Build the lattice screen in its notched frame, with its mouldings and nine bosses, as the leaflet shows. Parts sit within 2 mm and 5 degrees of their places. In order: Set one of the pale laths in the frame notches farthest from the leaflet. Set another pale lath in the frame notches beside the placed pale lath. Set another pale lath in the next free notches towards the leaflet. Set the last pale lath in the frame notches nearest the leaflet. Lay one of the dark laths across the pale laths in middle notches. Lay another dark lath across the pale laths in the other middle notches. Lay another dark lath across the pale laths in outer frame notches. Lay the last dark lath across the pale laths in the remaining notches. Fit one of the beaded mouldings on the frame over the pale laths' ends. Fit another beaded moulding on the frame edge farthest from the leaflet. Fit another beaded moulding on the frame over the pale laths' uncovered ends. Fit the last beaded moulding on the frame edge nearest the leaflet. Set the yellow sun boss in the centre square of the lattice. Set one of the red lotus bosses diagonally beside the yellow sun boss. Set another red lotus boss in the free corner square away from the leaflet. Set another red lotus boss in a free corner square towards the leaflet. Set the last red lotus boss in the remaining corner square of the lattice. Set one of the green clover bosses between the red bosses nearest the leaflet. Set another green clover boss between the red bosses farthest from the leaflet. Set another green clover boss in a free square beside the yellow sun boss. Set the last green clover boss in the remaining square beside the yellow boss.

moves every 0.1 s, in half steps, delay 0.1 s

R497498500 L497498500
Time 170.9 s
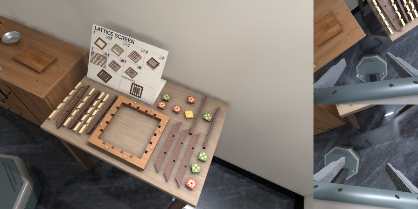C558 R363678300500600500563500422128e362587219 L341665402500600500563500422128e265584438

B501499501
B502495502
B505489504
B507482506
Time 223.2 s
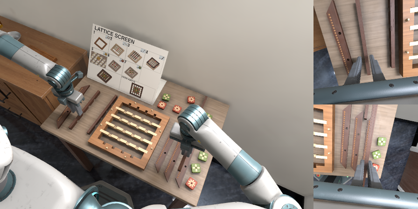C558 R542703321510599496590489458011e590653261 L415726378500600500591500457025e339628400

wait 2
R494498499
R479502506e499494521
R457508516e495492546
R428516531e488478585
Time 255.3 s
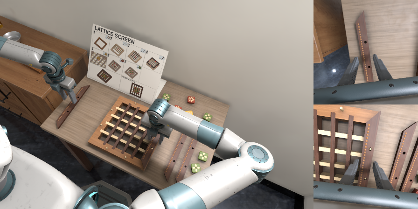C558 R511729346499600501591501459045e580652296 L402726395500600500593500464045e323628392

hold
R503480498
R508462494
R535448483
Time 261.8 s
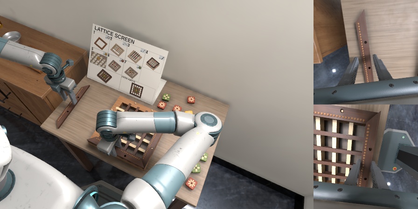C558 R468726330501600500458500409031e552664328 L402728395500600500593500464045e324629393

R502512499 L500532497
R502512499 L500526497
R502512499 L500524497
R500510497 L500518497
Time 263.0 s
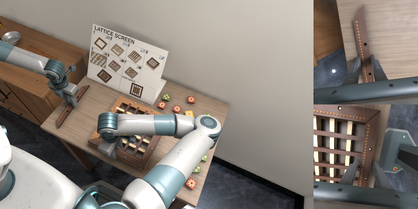C558 R468729330500600500458500409045e552667327 L402737395500600500593500464031e325634394

L500498497500500500490
L500498497500500500490
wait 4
R505478496500502500500 L505474496500494500500
R518460497500508500500 L511450494500484500500e503472500
R555448496500528500500 L524432489502462499500e512466503
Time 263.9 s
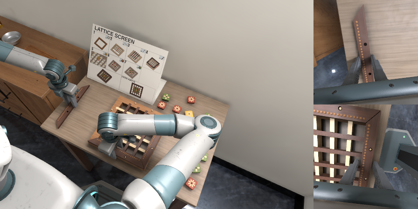C558 R468729330500600500458500409045e552667327 L402736395500600500594500465031e325634394

R592454495500550500500 L537432482500438500500e526466510
R625466492500568500500 L546442475500422500500e538472516
R641474493500578500500 L552452475500412500500
R646482493500580500500 L552462475500410500500
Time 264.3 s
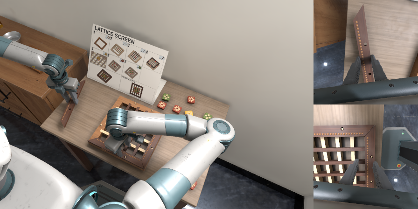C558 R479722330500600500440500420045e563661318 L407727393500600500600500491031e327629395

R646488493500582500500 L549470475500410500500
R646492493500582500500 L550474474500410500500
R646494493500582497500 L550476474500410500500e553490520
R646498493500580497500e559472354 L552478475500408500500e557488519
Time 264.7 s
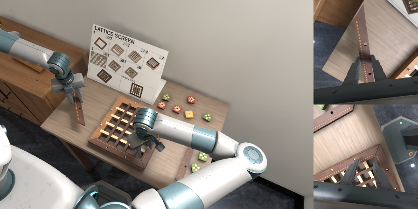C558 R502720329499600500411499454045e579657294 L415721390500600500592500539031e335627398

R646502493500580497500 L552480475500408500500e555488518
R646504493502580499500 L550484477499408498500e555492516
R644508493502580499500 L550486477499410498500
R636514493502576499500 L549488475499410498500
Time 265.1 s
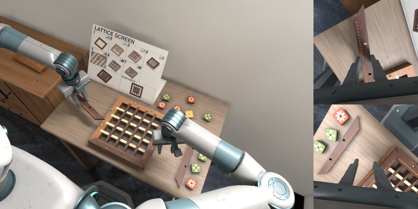C558 R525720329500600500400500496045e588653272 L423718386500600500563500578031e344625401

R623520496500568500500 L549488475500410500500
R596526497499554498500 L550490477500410500500
R566528497500536497500 L550494477500410500500e560496512
R536520498500520497500 L550496477500408500500
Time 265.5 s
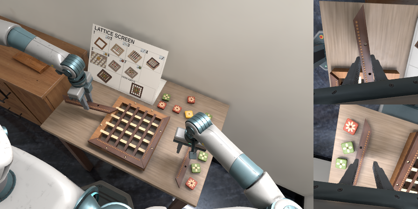C558 R546723328499600500406499534045e590651256 L431717383500600500519500598031e352625403

R516510498 L550496477502408499500
L549498475502408499500
L547500476500410500500
L547506476499410498500e559504505
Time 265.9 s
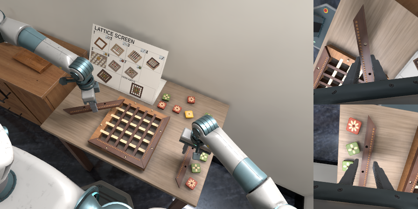C558 R550726328500600500409500542045e590652253 L439716379500600500470500595031e362624404

L547510476499410498500e561506504
L549518475500410500500
L546526477500412500500
L537536482500430500500
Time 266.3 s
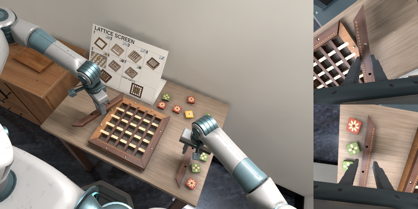C558 R550726328500600500409500542045e590652253 L447718376500600500428500570031e371625405

L524540489502452499500
L512532493
hold
hold
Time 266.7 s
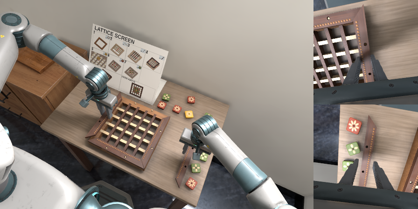C558 R550726328500600500409500542045e590652253 L452724373500600500410500544031e378630406

L496500498500498500500
hold
hold
hold
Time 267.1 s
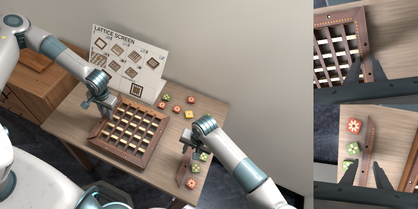C558 R550726328500600500409500542045e590652253 L452725373500600500409500542031e378631406

L499498498
hold
R493498500
hold
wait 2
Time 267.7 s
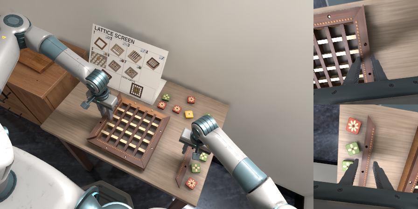C558 R550726328500600500409500542045e590652254 L452725373500600500409500542031e379631406

hold
R497508500 L497502500
R499518498 L494506499
R499528498500502500500 L494508499
